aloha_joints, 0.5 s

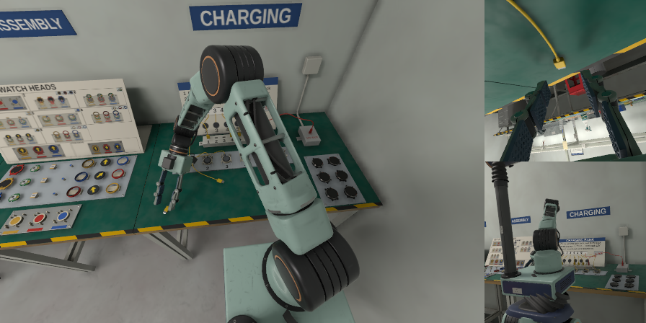R joints -20 53 16 93 32 67 39, 300 374 49, -67 36 -64, -47 -88 0, 48. Torso joints 323. Base. Camera -6 127 651, 60 -7 -79, -11 -99 0
[-0.341, 0.920, 0.274, 1.624, 0.559, 1.173, 0.678, 0.35, 0.323, 0.000, 0.000, 0.000]

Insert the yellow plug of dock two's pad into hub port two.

[-0.343, 0.967, 0.266, 1.600, 0.552, 1.150, 0.659, 0.19, 0.323, 0.000, 0.000, 0.000]
